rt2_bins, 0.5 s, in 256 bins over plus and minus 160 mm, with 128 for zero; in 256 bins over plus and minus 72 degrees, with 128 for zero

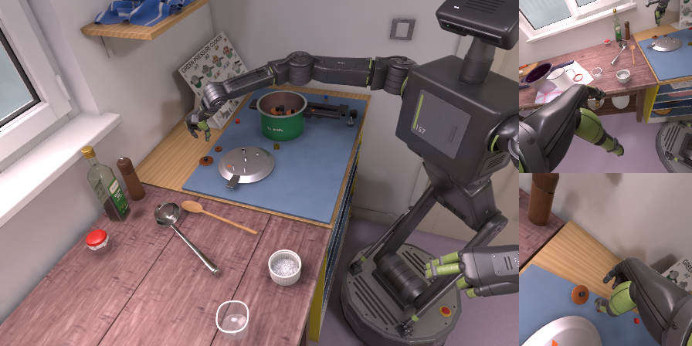R 640 -524 136, -9 -6 -99, 58 -82 0, 21, tips 15 22 124, 15 72 126, 6 44 75, -10 40 66, -22 39 60. L 404 351 281, -17 -30 -94, -86 50 -1, 96, tips 15 12 123, 23 -106 124, 6 -106 125, -10 -40 66, -21 -39 60. Base. Camera 863 523 877, -29 -69 -67, -89 44 -7

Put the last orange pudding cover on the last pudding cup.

0 129 127 85 128 127 121 199 128 128 128 128 128 128 128 128 128 128 128 128 128 128 128 128 128 128 128 128 128 0 128 128 128 128 128 128 128 128 128 128 128 128 128 128 128 128 128 128
